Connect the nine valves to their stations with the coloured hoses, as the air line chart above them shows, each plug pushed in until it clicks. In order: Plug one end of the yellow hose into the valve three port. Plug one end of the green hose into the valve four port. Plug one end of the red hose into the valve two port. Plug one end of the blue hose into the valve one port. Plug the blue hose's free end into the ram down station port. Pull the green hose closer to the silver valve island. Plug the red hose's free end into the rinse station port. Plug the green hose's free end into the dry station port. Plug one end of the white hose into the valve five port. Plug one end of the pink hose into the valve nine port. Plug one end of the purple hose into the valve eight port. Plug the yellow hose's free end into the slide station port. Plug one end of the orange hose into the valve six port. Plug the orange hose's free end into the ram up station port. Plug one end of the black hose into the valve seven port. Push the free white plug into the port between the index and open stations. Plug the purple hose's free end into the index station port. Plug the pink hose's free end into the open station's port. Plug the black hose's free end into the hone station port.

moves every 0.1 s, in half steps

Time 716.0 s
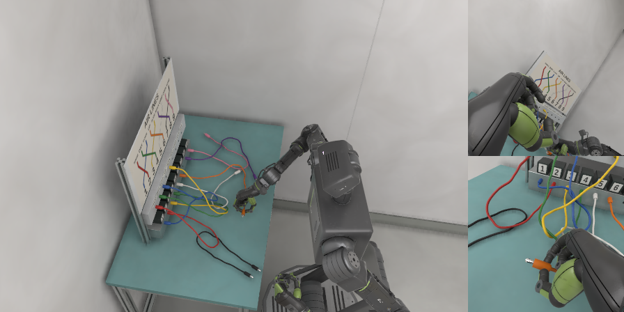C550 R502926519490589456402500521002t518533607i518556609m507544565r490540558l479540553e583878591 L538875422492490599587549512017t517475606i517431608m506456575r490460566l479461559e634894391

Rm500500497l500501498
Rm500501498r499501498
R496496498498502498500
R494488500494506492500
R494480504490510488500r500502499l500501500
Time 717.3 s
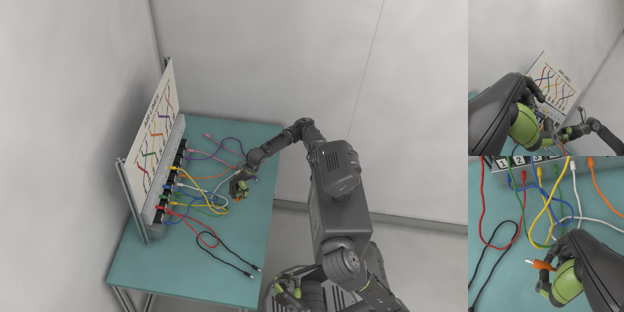C550 R496905523504568427426551544003t518533607i518556609m507545563r490543556l478542551e573870594 L538875422492490599587549512017t517475606i517431608m506456575r490460566l479461559e634894391

R464430528470536466500
R454432534470538466500
R444440536472540470500t501513492i503483488
R432448539476544472500t501510494i502485490
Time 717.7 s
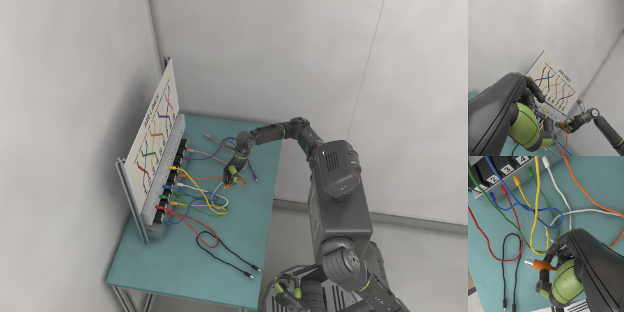C550 R486890530495550414455576547003t518533607i519556609m507545563r490543556l478542551e565869594 L538875422492490599587549512017t517475606i517431608m506456575r490460566l479461559e634894391

R422460539482544474500t501513492i503483488
R410476535492544478500t502515491i504480486
R404498527502542480500i504481486
R402516517516540482500
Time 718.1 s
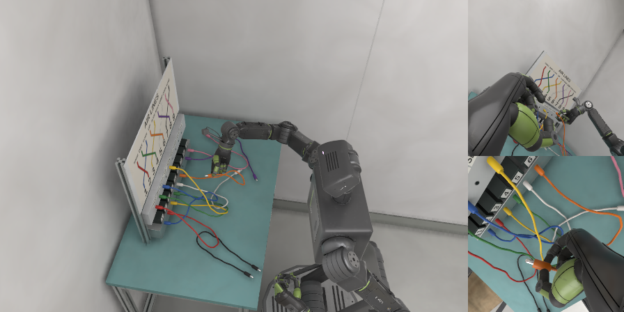C550 R466885538474546415485585551002t518533607i518556609m507545563r490543556l478542551e550871587 L538875422492490599587549512017t517475606i517431608m506456575r490460566l479461559e634894391

R404530511530536488500t502518489i505479484
R410534507540532494500t502520487i505477482
R420532507550526496500t503523485i506475480
R430524505556522498500t503524484i506474478
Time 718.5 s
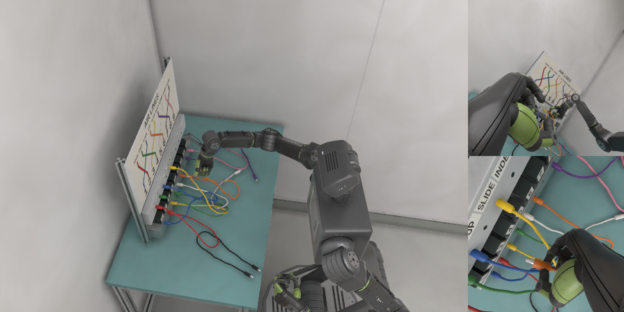C550 R448892541462565434504572569002t518533607i519556609m507545563r490543556l478542551e531869576 L538875422492490599587549512017t517475606i517431608m506456575r490460566l479461559e634894391

R442516504558518498500
R454512502556514500500
R464510502552512502500
R470508502546508504500
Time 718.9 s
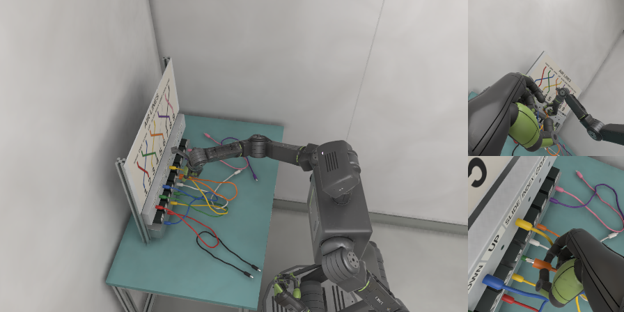C550 R436896543458586470515539591002t518534607i519556609m507545563r490543556l478542551e519865563 L538875421492490599587549512017t517475606i517431608m506456575r490460566l479461559e634894391

R476506502538506504500
R482504502532504504500
R486504500524502504500t503522486i506475480
R492502500516502504500t502518489i505478484m500500499r500501499l500500499
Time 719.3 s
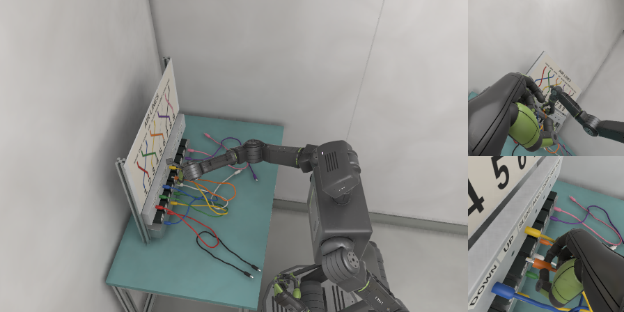C550 R431897545455589496518513597002t519534607i519556609m507545563r490543556l478542551e514864557 L538875421492490599587549512017t517475606i517431608m506456575r490460566l479461559e634894391

Rt501513492i504482487m500501498r500501498l500501498
R500498500t500509494i503485490r500501499
Rl501500500
Rm500499501r500500501
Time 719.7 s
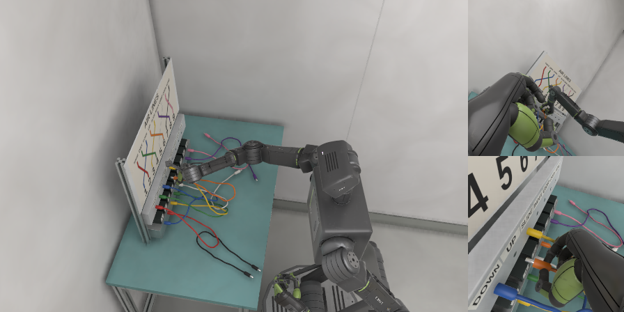C550 R430898545454589501519509598003t519533607i519556609m507546561r490544554l478543549e514864556 L538875421492490599587549512017t517475606i517431608m506456575r490460566l479461559e634894391

hold
hold
R506496500
hold
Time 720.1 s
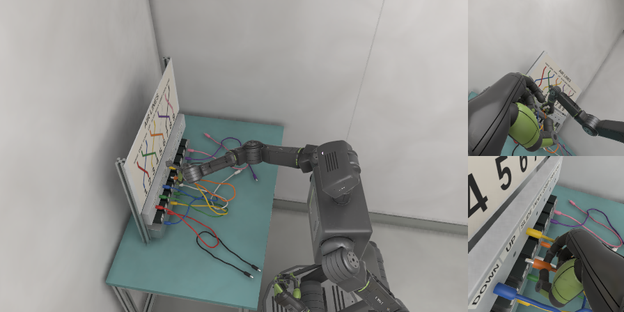C550 R430898545454589501518509598003t518533607i519556609m507545562r490544555l478542550e514864556 L538875421492490599587549512017t517475606i517431608m506456575r490460566l479461559e634894391

hold
hold
R496498500500502496500
R492496502500504490500
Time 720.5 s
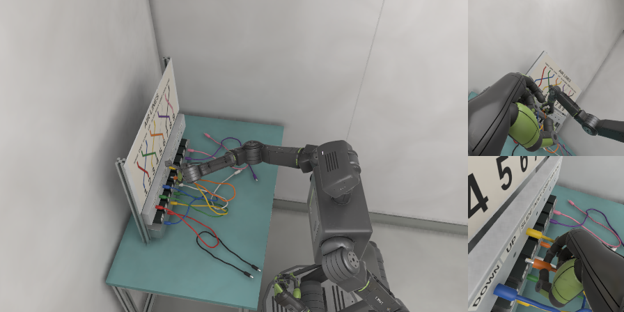C550 R430898545456590501520509598003t518533607i519556609m507545562r490544555l478542550e513864555 L538875422492490599587549512017t517475606i517431608m506456575r490460566l479461559e634894391

R488494502498504488500
R486496502498506486500
R488496502498506488500
R492496502498504490500
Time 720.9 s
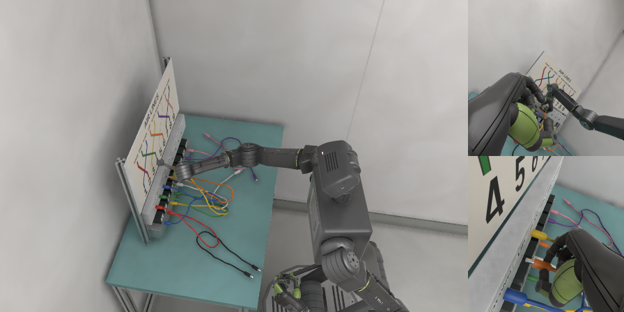C550 R427897546464593501524508597003t518533607i519556609m507545562r490544555l478542550e509860549 L538875421492490599587549512017t517475606i517431608m506456575r490460566l479461559e634894391

R496496502
hold
hold
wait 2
R500496502
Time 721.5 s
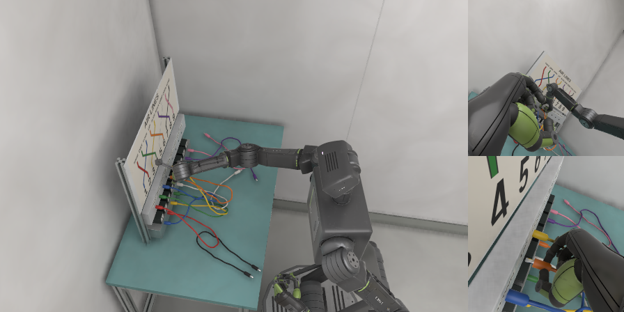C550 R427897546466594501525508597003t518533607i519556609m507545562r490544555l478542550e508859547 L538875421492490599587549512017t517475606i517431608m506456575r490460566l479461559e634894391

R498496502
R496496500t502510495l500500501
R494496500
R494496502
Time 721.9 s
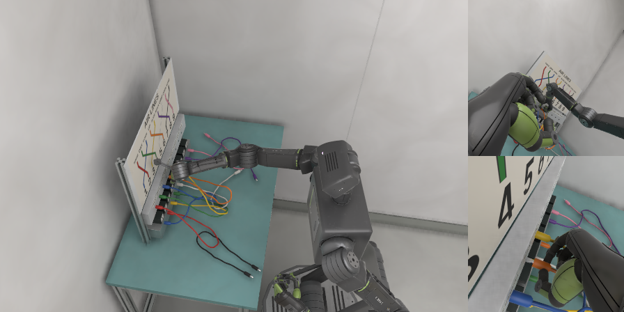C550 R425897546466594501525508597003t519533607i519556609m507545562r490544555l478542551e508858546 L538875421492490599587549512017t517475606i517431608m506456575r490460566l479461559e634894391

R496498502
R496498502t501513493i503483488
Rt502516491i504480486
Rt503518489i505478483
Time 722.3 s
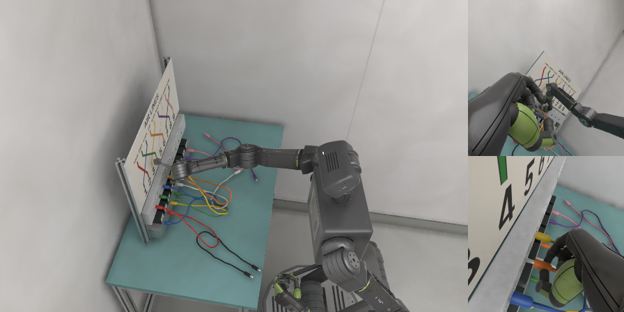C550 R425897547466594501525508597002t518533607i519556609m507545562r490544555l478542551e507858545 L538875421492490599587549512017t517475606i517431608m506456575r490460566l479461559e634894391

Rt503521487i505477481
Rt504524484i507474478
R502498500
R508498500
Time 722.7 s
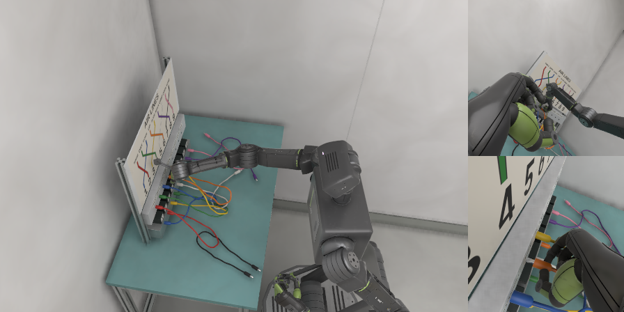C550 R425897546465594501525508597002t519533606i519556608m507545562r490544555l478542551e507858545 L538875421492490599587549512017t517475606i517431608m506456575r490460566l479461559e634894391

R512498500
R514498500t502520488i506477482
Rt501515491i504480486m500501499r499500499l500500499
Rt501511494i504484489
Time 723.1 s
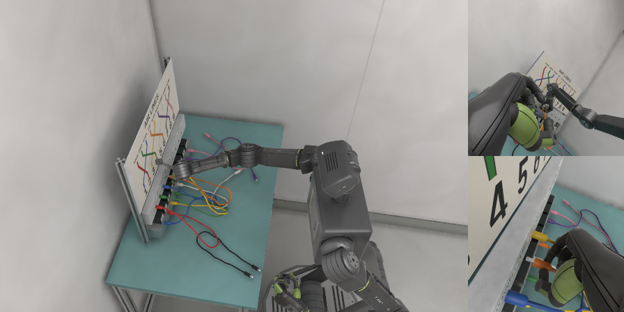C550 R427897546466594501525508597002t519533607i519556608m507545562r490544555l478542550e508859547 L538875421492490599587549512017t517475606i517431608m506456575r490460566l479461559e634894391

Rt500509495i503485491
hold
hold
R500502498i503485490m500499501r500500501l501500501
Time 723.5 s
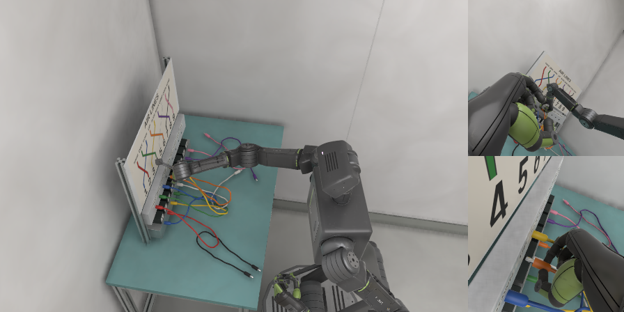C550 R427897546466594501525508597003t519532607i519556609m507546561r489544555l478542550e508859547 L538875421492490599587549512017t517475606i517431608m506456575r490460566l479461559e634894391

R498504496
R494502496
R492498500
R492498502
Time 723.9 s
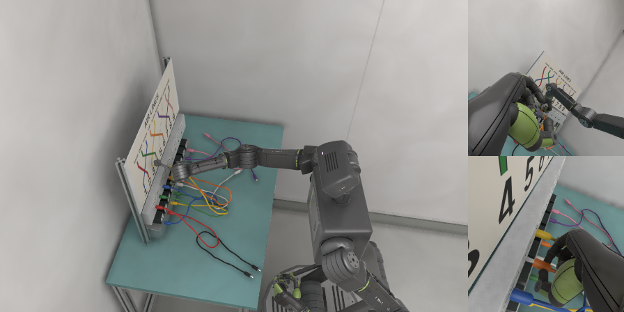C550 R425898546466594501525508597003t519532607i519556609m507545562r490544556l478542551e507858545 L538875421492490599587549512017t517475606i517431608m506456575r490460566l479461559e634894391

R494498502
hold
hold
Rt501513492i504483488
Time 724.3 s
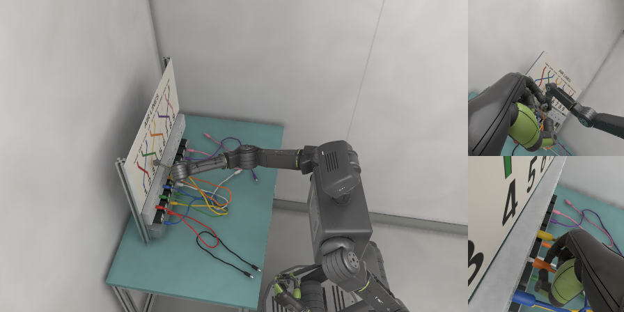C550 R425898546466594501525508597003t519532607i519556609m507545562r490544556l478542551e507858544 L538875421492490599587549512017t517475606i517431608m506456575r490460566l479461559e634894391

Rt500510494i503485490
R500498500t501515491i504482487
R496498504500494502500t501517490i505480486e504496512
R494496506500488506500t501520488i505478483
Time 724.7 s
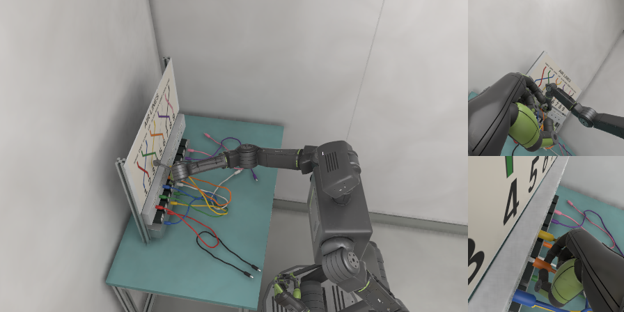C550 R424898546465594500522508597003t519533607i519555608m507545562r490544556l478542551e507858545 L538875421492490599587549512017t517475606i517431608m506456575r490460566l479461559e634894391

R492496506494488508500t502522486i506476481
R488496504486490508500t502524484i506475479
R486496502480494506500t503524484
R486496498480498504500
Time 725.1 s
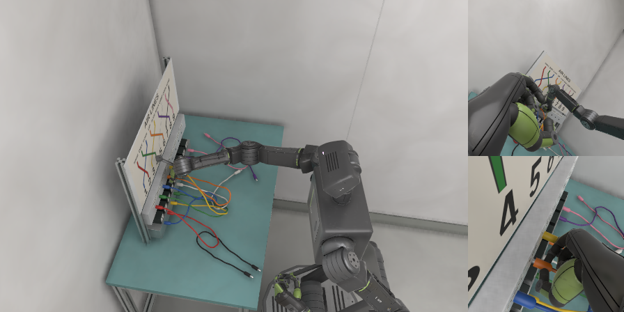C550 R423898547461591488516519597002t519534606i519556608m507545562r490544556l478542551e509859550 L538875422492490599587549512017t517475606i517431608m506456575r490460566l479461559e634894391

R486492494494498502500t503523485
R484492492510498500500
R484494492524500498500
R484498494532500496500
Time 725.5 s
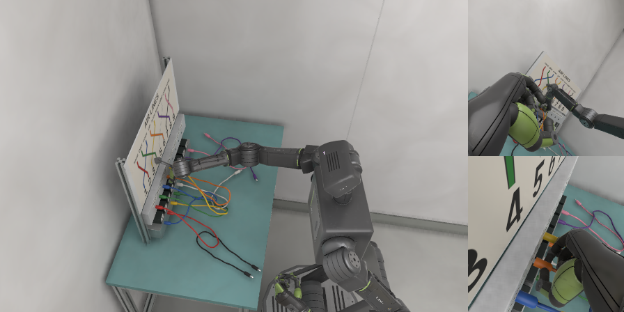C550 R422897547462592498517509598002t519534606i518556608m507545562r490544556l478542551e508858547 L538875422492490599586549511017t517475606i517431608m506456575r490460566l479461559e634894391

R482502498536498494500
R482502500536498494500t502523484i506474480
R484500496530498496500
R484496492520498498500
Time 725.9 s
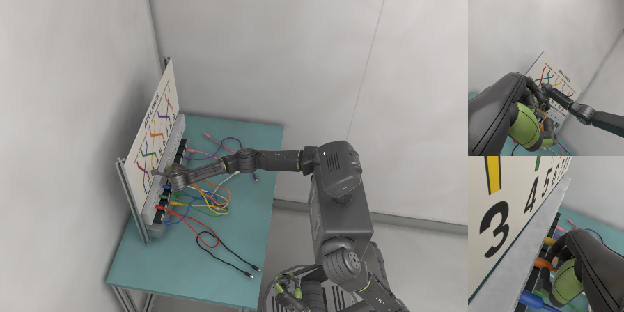C550 R421897548465592519517486598001t518535605i518557609m507545562r490544556l478542551e505857539 L538875421492490599586549512017t517475606i517431608m506456575r490460566l479461559e634894391

R484492488502498500500
R482490488482498504500t503521486i507473479
R482494490470496506500
R484496494464496506500
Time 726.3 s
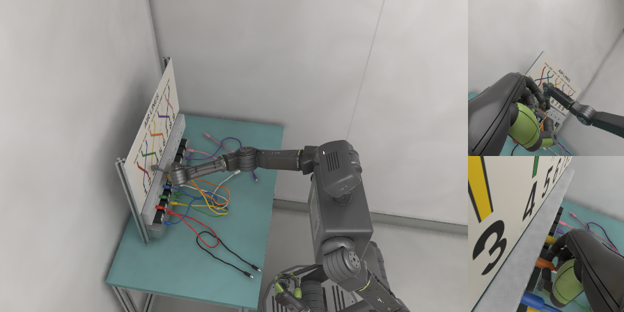C550 R421897547463593506517500599001t516536605i518558609m507545562r490544556l478542551e506857540 L538875422492490599586549511017t517475606i517431608m506456575r490460566l479461559e634894391

R484498496464498506500
R482498496464498506500e508492526
R480496492476496504500
R480492490
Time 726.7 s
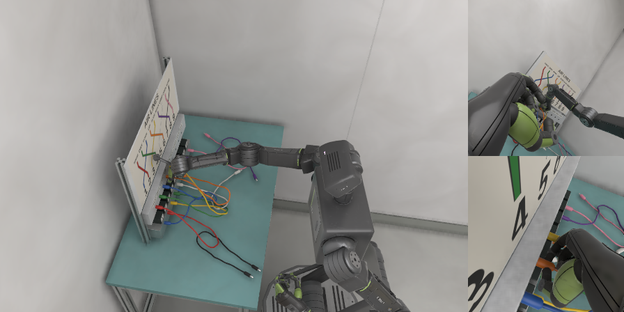C550 R420897547461591488517520597001t516536605i518558608m507545562r490544556l478542551e508857546 L539875422492490599586549512017t517475606i517431608m506456575r490460566l479461559e634894391

R478492488504498500500
R480492488514498500500
R488492492518496502500
R498496496514496504500
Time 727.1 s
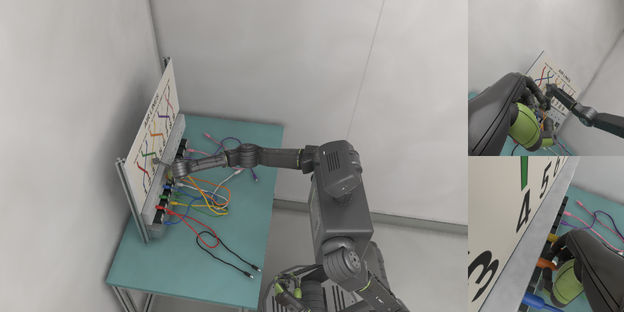C550 R420897547460592497517510598000t516536604i518559609m507545562r490544556l478542551e507857545 L538875422492490599587549512017t517475606i517431608m506456575r490460566l479461559e634894391

R504498500508498504500
R508498504504498506500
R508498504504500506500
R508498502t503519488i506473480
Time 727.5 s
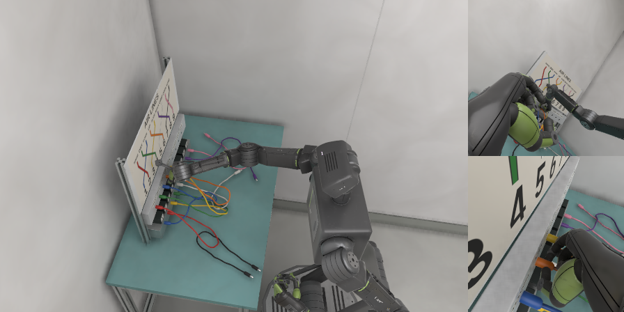C550 R420898547457590499516508598001t517536604i518558609m507545562r490544556l478542551e509859549 L537875421492490599587549512017t517475606i517431608m506456575r490460566l479461559e634894391

Rt502515491i505476484m500501499r500500499l500500499
R508498502500500500500t502512493i505479487
Rt502515490i505477484
Rt502518488i505475481m500500501
Rt502516490i505480486
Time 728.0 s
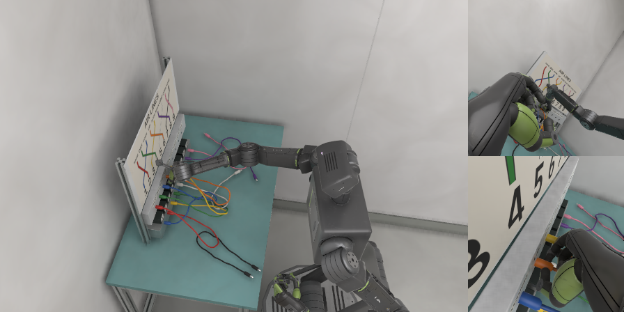C550 R421898547456590500516508598002t518535605i519557609m507546562r490543555l478542550e509860549 L537875421492490599587549512017t517475606i517431608m506456575r490460566l479461559e635894391

Rt500506497i501492496m500499500
Rt500499500i500501500m500500499
Rt500496501i500503500
Rt500494501i500504499
Rt498488500i498513498m500499505r500497503l500499501
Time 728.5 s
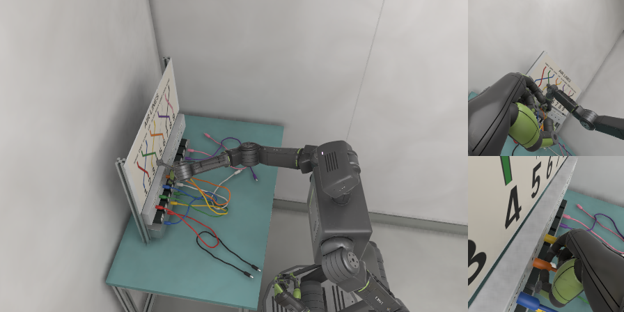C550 R422897547456590500516508598007t518531606i518561610m507546561r490543555l478542550e510860550 L538875421492490599587549512017t517475606i517431608m506456575r490460566l479461559e635894391

Rt499488500i499510498m500498508r500498506l500499504
R500498500t499496500m499500507r500497506l501497507
Rm499500506r500499506l501499504
Rt501501500m500500505r500500504
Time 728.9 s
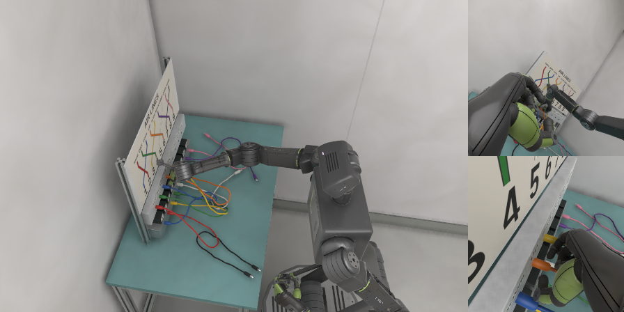C550 R422897547456590500516508598018t516524606i517568607m506545569r490540562l478540556e510860550 L538875421492490599587549512017t517475606i517431608m506456575r490460566l479461559e634894391

Rt501501500m500499505r500501503l501500502
Ri500503500r500500502l500500502
R500500502498498500500r500500502
R504490504498492498500l500500502
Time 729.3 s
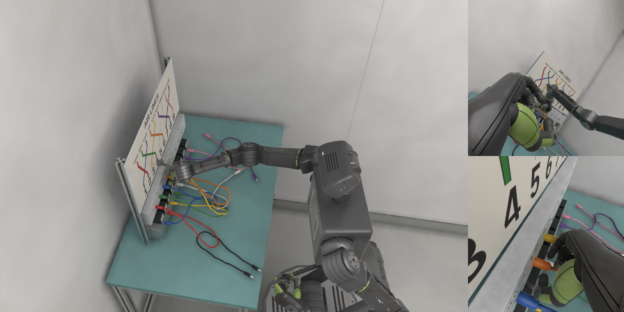C550 R422897547456590499516508598016t517525606i517569607m506544574r490540565l478540557e510860550 L538875421492490599587549512017t517475606i517431608m506456575r490460566l479461559e634894391

R508480504496484496500i500502501r500500501
R514472506494476496500
R524470502494470496500i500499500
R536472500496462494500i500498500l501499501
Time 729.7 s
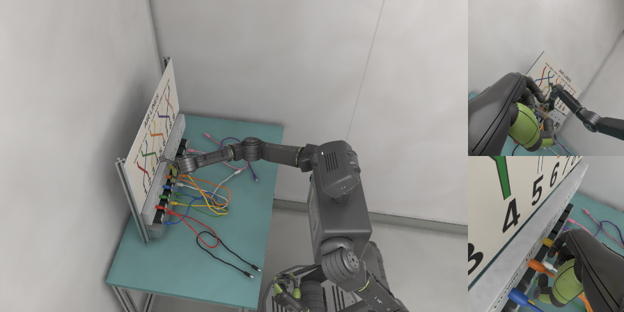C550 R424893547460591490500511599018t517525606i517571608m506544574r490540566l478540559e513859558 L537875421492490599587549512017t517475606i517431608m506456575r490460566l479461559e634894391

R548476498496456492500e539496566
R560476496498450490500e547490572
R570478493502444488500
R578480491506442488500
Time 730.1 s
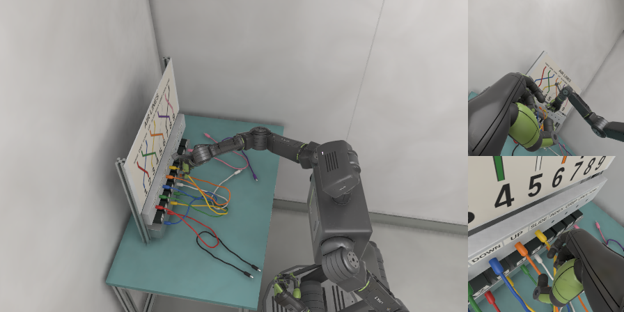C550 R437888546474594477465513593017t517525606i517569608m506544574r490540566l479539560e523858572 L538875421492490599587549512017t517475606i517431608m506456575r490460566l479461559e634894391

R582480489506442486500
R586480483508440486500
R588484475508442486500
R586488465508442486500
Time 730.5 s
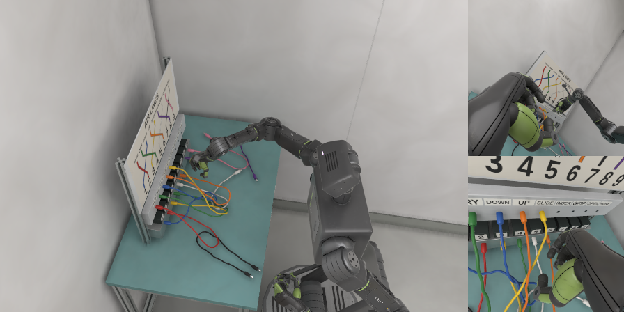C550 R456885542494597475430514570017t517525606i517569608m506544574r490540566l479539560e534856583 L538875422492490599587549512017t517475606i517431608m506456575r490460566l479461559e634894391

R580490455508442486500
R572494443506442488500
R567498433502442488500e510490510
R561502424498442490500
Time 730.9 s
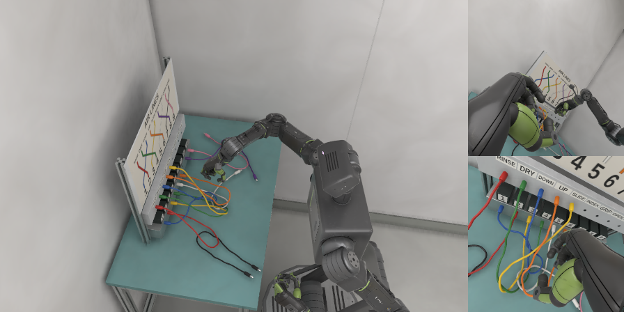C550 R473884531512597481408518535017t517525606i517569608m506544574r490540566l479539560e538854587 L538875422492490599587549512017t517475606i517431608m506456575r490460566l479461559e634894391

R555502420496444492500
R551504414494444494500
R547506408492444494500
R545508406490448494500
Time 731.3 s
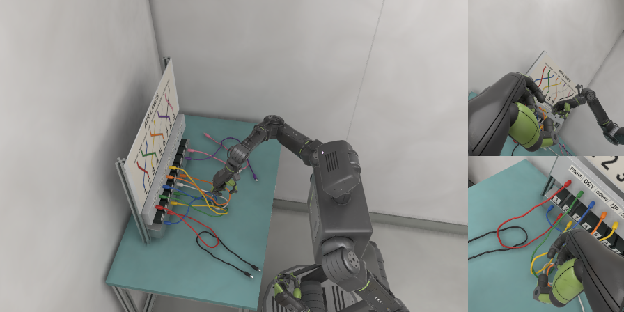C550 R485885512524596485403523493017t517525606i517569608m506544574r490540566l479539560e535856584 L538875422492490599587549512017t517475606i517431608m506456575r490460566l479461559e634894391

R543510404488450494500
R543512402486452494500
R543514400484454494500
R541520400482456492500
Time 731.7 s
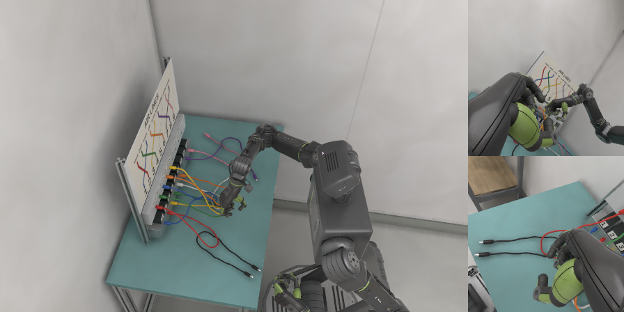C550 R495888491533593487413525457017t517525606i517569608m506544574r490540566l479539560e527862575 L538875421492490599587549512017t517475606i517431608m506456575r490460566l479461559e634894391

R541526400482458490500
R541538402484462490500
R539552410488466488500
R531570428494474486500
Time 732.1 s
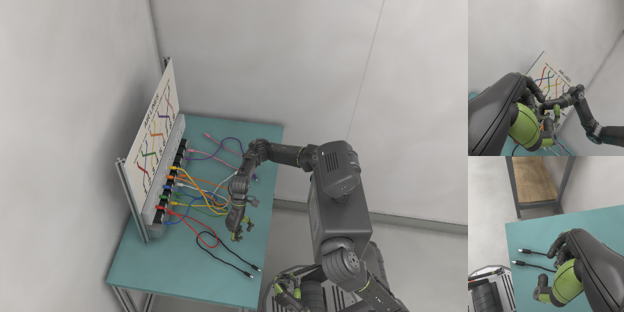C550 R504896470545589488433525431017t517525606i517569608m506544574r490540566l479539560e520871562 L538875421492490599587549512017t517475606i517431608m506456575r490460566l479461559e634894391

R524584446500482486500e494540452
R514588468504488488500e502534466
R506584484506492492500
R502572494506496494500
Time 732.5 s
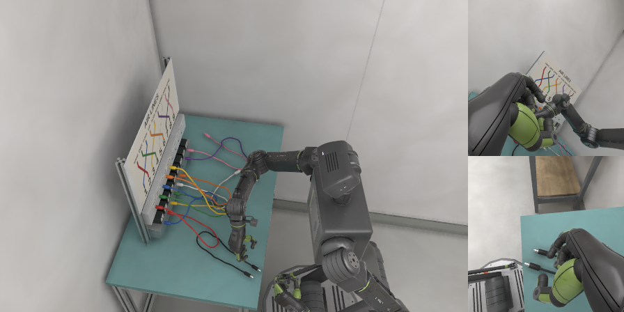C550 R508915461554584496443533424017t517525606i517569608m506544574r490540566l479539560e520879553 L538875421492490599587549512017t517475606i517431608m506456575r490460566l479461559e634894391

R502560496506496496500
R502548496506496498500
R502536498
R500518500502500500500
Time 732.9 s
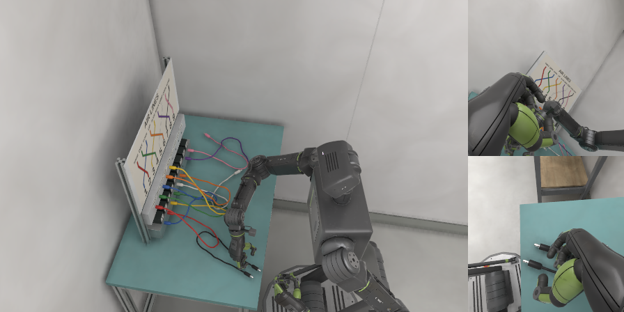C550 R508926460556583501446537424017t517525606i517569608m506544574r490540566l479539560e521883550 L538875421492490599587549512017t517475606i517431608m506456575r490460566l479461559e634894391

hold
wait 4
R500498502
hold
hold
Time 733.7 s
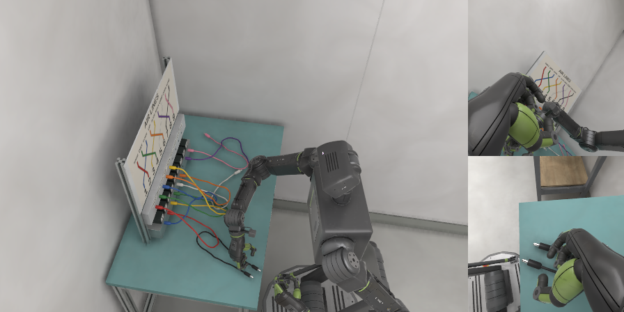C550 R508927461556583501446538425017t517525606i517569608m506544574r490540566l479539560e521883550 L538875421492490599587549512017t517475606i517431608m506456575r490460566l479461559e634894391

R502502502490500508500
R502508502478500514500
R504512502470500520500
R506512500466500524500
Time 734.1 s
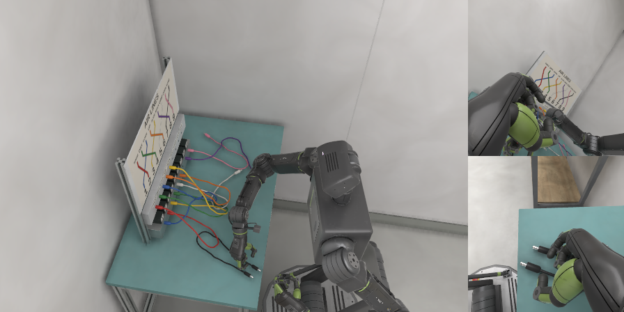C550 R508929460548587490444522420017t517525606i517569608m506544574r490540566l479539560e527887556 L538875421492490599587549512017t517475606i517431608m506456575r490460566l479461559e634894391

R506510500470500520500
R504508502476500516500
R500504502486500510500
hold
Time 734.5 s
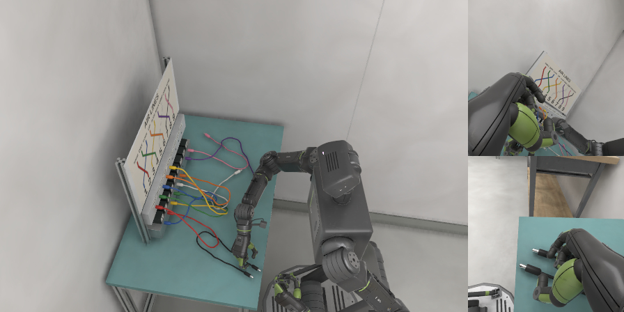C550 R509931460537589474443500418017t517525606i517569608m506544574r490540566l479539560e535890562 L538875421492490599587549512017t517475606i517431608m506456575r490460566l479461559e634894391

hold
R500500500
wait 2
R502500500
R502500498
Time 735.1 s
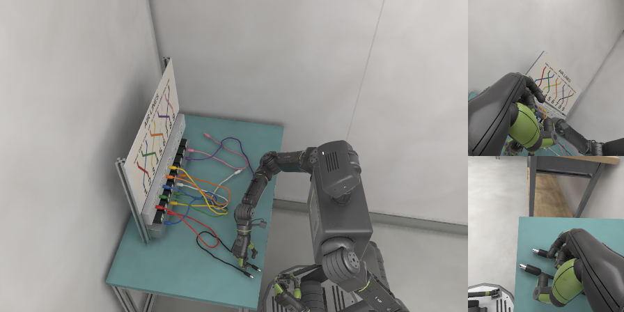C550 R509931460537589474443500418017t517525606i517569608m506544574r490540566l479539560e535890562 L538875421492490599587549512017t517475606i517431608m506456575r490460566l479461559e634894391

hold
hold
hold
R504508498t499501499i500498499
R510516496500500502500t500507498i501492497m500500498r500500498l500500498
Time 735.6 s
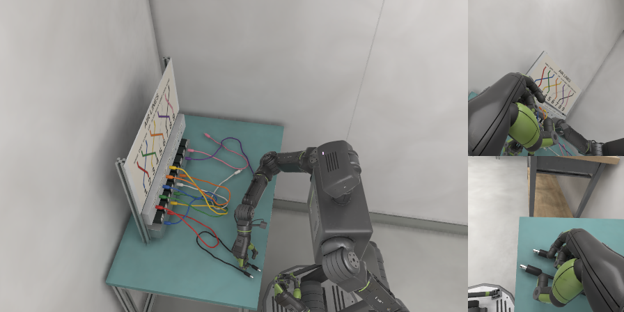C550 R509932459537589474443500418016t517525606i517569608m506544574r490540566l479539560e535891561 L538875421492490599587549512017t517475606i517431608m506456575r490460566l479461559e634894391

R514524494t500503499i501497499m500500499r500500499l500500499
R514528492502500504500t501509498i501492497m500500498r500500498l500501498
R510528494t500498502i499503502m500500502r500500501l500500501
R506526498i499503502
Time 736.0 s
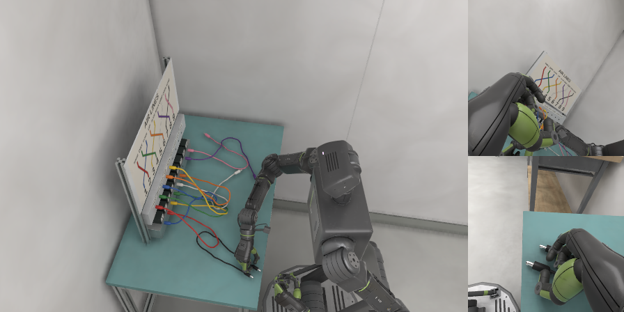C550 R512937458535590475443500418006t518532605i518563605m506543573r490540565l479539558e537893560 L538875421492490599587549512017t517475606i517431608m506456575r490460566l479461559e634894391

R502522500m500500502
R500516500
hold
Rt499499500
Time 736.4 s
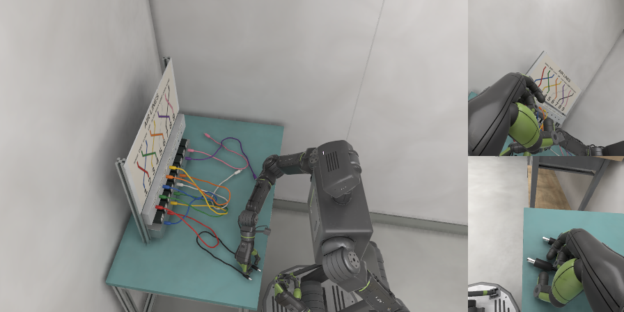C550 R512940457535590475443499418013t518527606i517567607m506543574r490540566l478539559e538894559 L538875421492490599587549512017t517475606i517431608m506456575r490460566l479461559e634894391

hold
Rt499498501
R500508502i500501501
Rt498499502
